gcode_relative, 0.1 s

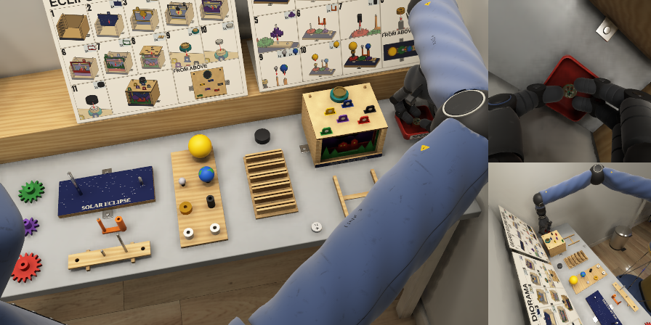R 1005 -325 22, 0 0 -100, 37 93 0, 13, tips 0 -20 159, 15 15 160, -15 15 161. Base. Camera 52 -385 1096, 50 30 -81, 44 -90 -6

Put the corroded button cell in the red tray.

G91 G1 X0.0 Y0.0 Z0.0 A0.0 B0.0 C0.0 S14.8
M100 (thumb) 0.0 -1.6 0.5
M100 (index) 0.0 1.5 0.5
M100 (middle) 0.0 1.5 0.5
